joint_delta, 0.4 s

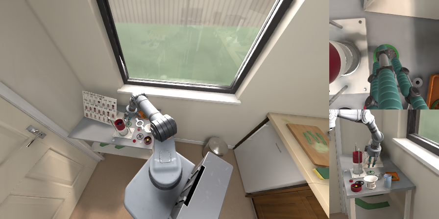R joints 50 -30 90 51 35 37 -135, 693 -200 73, 35 27 -90, 89 -41 22, 28. Torso joints 939. Base. Camera -13 105 991, 40 -53 -75, -80 -60 0

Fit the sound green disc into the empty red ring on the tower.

R456562581406481520495500 B500500500
